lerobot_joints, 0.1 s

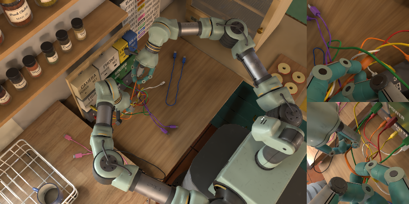R joints 104 27 -96 75 -74 79 -85, 586 -26 265, 0 61 -79, 27 -76 -58, 12, tips 0 29 102, 7 0 143, -7 1 143. L joints 99 22 -98 75 -95 93 95, 569 63 168, -8 -28 -96, 28 91 -29, 14, tips 0 -28 99, 6 1 143, -11 -2 145. Torso joints 386. Base. Camera 148 435 1333, 27 -36 -89, -77 -64 2
{"right_j1.pos": 104.2, "right_j2.pos": 26.7, "right_j3.pos": -95.6, "right_j4.pos": 74.7, "right_j5.pos": -74.3, "right_j6.pos": 78.7, "right_j7.pos": -85.0, "right_grip.pos": 9, "right_thumb_x.pos": 0.0, "right_thumb_y.pos": 28.5, "right_thumb_z.pos": 102.0, "right_index_x.pos": 6.7, "right_index_y.pos": 0.4, "right_index_z.pos": 143.0, "right_middle_x.pos": -7.3, "right_middle_y.pos": 0.8, "right_middle_z.pos": 143.2, "left_j1.pos": 99.4, "left_j2.pos": 22.4, "left_j3.pos": -98.1, "left_j4.pos": 74.8, "left_j5.pos": -94.6, "left_j6.pos": 93.4, "left_j7.pos": 94.6, "left_grip.pos": 10, "left_thumb_x.pos": 0.0, "left_thumb_y.pos": -27.6, "left_thumb_z.pos": 99.4, "left_index_x.pos": 6.3, "left_index_y.pos": 0.6, "left_index_z.pos": 142.7, "left_middle_x.pos": -10.6, "left_middle_y.pos": -1.7, "left_middle_z.pos": 145.0, "t1.pos": 385.8, "forward.pos": 0.0, "left.pos": 0.0, "turn_left.pos": 0.0}

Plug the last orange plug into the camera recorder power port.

{"right_j1.pos": 104.4, "right_j2.pos": 26.2, "right_j3.pos": -95.5, "right_j4.pos": 76.0, "right_j5.pos": -74.9, "right_j6.pos": 76.6, "right_j7.pos": -81.3, "right_grip.pos": 0, "right_thumb_x.pos": 0.0, "right_thumb_y.pos": 27.9, "right_thumb_z.pos": 100.0, "right_index_x.pos": -2.2, "right_index_y.pos": -1.4, "right_index_z.pos": 138.3, "right_middle_x.pos": 2.1, "right_middle_y.pos": -0.7, "right_middle_z.pos": 138.4, "left_j1.pos": 105.1, "left_j2.pos": 20.7, "left_j3.pos": -103.3, "left_j4.pos": 75.1, "left_j5.pos": -97.5, "left_j6.pos": 99.0, "left_j7.pos": 84.1, "left_grip.pos": 0, "left_thumb_x.pos": 0.0, "left_thumb_y.pos": -27.5, "left_thumb_z.pos": 99.4, "left_index_x.pos": -6.1, "left_index_y.pos": 0.8, "left_index_z.pos": 136.2, "left_middle_x.pos": 4.4, "left_middle_y.pos": 1.2, "left_middle_z.pos": 136.7, "t1.pos": 385.8, "forward.pos": 0.0, "left.pos": 0.0, "turn_left.pos": 0.0}
